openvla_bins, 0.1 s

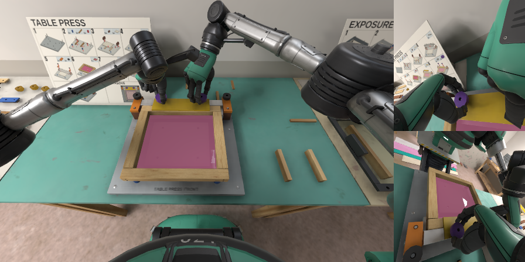R 17 -121 499, 1 58 82, -60 66 -46, 31, tips 15 25 124, 24 71 125, 6 72 125, -10 40 62, -21 40 56. L -123 -119 499, 0 57 82, 41 75 -52, 30, tips 15 -25 124, 24 -70 125, 6 -70 125, -10 -40 62, -21 -39 56. Base. Head 0 46. Camera 442, 0 -57 -82

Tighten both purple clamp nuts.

128 128 128 127 151 160 42 128 129 127 128 126 128 128 127 128 128 128 127 128 128 128 128 128 128 127 151 160 40 128 128 128 128 128 128 128 128 128 128 128 127 128 128 127 128 128 128 128 128
